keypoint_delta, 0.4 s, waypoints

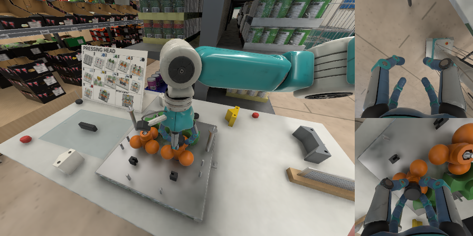R 1 281 218, -1 100 -1, 18 1 98, 35, tips 0 -23 123, 23 0 123, 0 25 123, -27 0 124. L -464 208 -84, 0 100 1, 39 -1 92, 54, tips 0 34 123, 33 0 123, 0 -34 123, -33 0 123. Base. Head -25 42. Camera 1221, 0 67 74, 100 0 0

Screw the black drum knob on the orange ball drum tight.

R501500499552501509447500495t500495500i504500500m500504500r499500499 L500500500502499505498499496t500499500i500500500m500500500r500500500 B500500500 E500500
